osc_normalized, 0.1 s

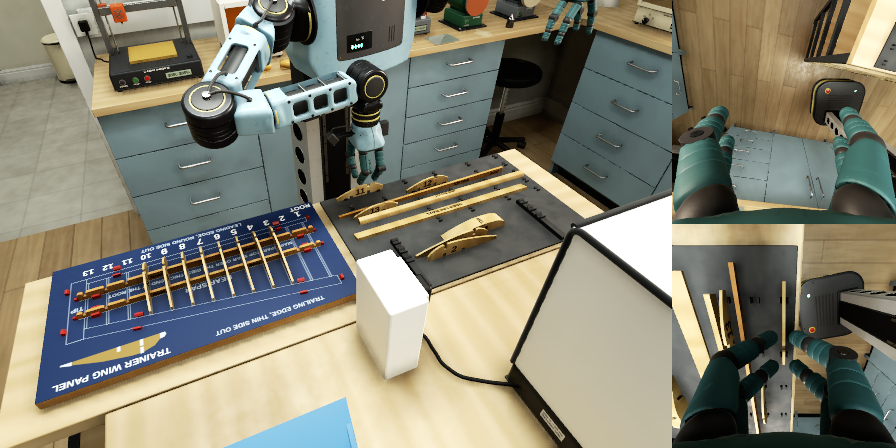R 296 -148 923, 0 0 -100, -98 18 0, 11, tips 19 -14 131, 19 13 131, -19 14 131, -19 -14 131. L 303 506 1110, 0 0 -100, 0 -100 0, 112, tips 19 66 131, 19 -66 131, -19 -66 131, -19 66 131. Base. Camera 946 -637 1482, -64 40 -66, 55 83 -3

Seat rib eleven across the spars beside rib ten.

[0.006, 0.004, -0.033, 0.000, 0.000, 0.000, 0.80, 0.000, 0.000, 0.000, 0.000, 0.000, 0.000, 0.000, 0.000, 0.000, 0.000, 0.000, 0.000, 0.000, 0.000, 0.000, 0.000, 0.000, 0.000, -1.00, 0.000, 0.000, 0.000, 0.000, 0.000, 0.000, 0.000, 0.000, 0.000, 0.000, 0.000, 0.000, 0.000, 0.000, 0.000]
